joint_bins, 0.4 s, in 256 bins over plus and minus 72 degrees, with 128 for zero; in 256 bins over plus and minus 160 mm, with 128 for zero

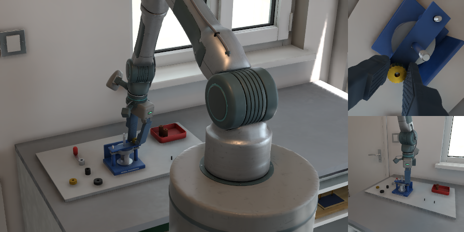R joints 1 55 99 10 18 59, 619 4 106, 13 5 -99, 93 35 14, 22. Torso joints 370. Base. Camera -914 680 977, 80 -43 -43, -47 -88 1

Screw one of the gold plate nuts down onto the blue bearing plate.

125 128 128 95 128 232 38 128 128 128 128
